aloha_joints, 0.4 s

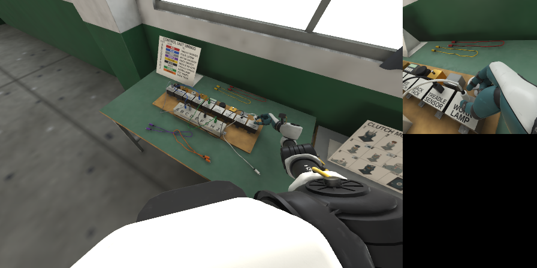R joints 26 35 14 -59 48 132, 515 -487 87, 43 67 -61, 83 -56 -3, 12, tips 16 28 124, 15 66 126, 6 45 67, -10 42 60, -22 39 54. Torso joints 453. Base. Head -12 57. Camera 60 -21 781, 52 -11 -84, -21 -98 0
[0.457, 0.610, 0.242, -1.030, 0.829, 2.302, 0.13, 0.016, 0.028, 0.124, 0.015, 0.066, 0.126, 0.006, 0.045, 0.067, -0.010, 0.042, 0.060, -0.022, 0.039, 0.054, 0.453, 0.000, 0.000, 0.000, -0.215, 1.002]

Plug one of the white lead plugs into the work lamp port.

[0.298, 0.631, 0.513, -0.960, 0.739, 2.353, 0.12, 0.016, 0.028, 0.124, 0.015, 0.066, 0.126, 0.006, 0.044, 0.073, -0.009, 0.040, 0.064, -0.022, 0.040, 0.058, 0.453, 0.000, 0.000, 0.000, -0.215, 1.002]
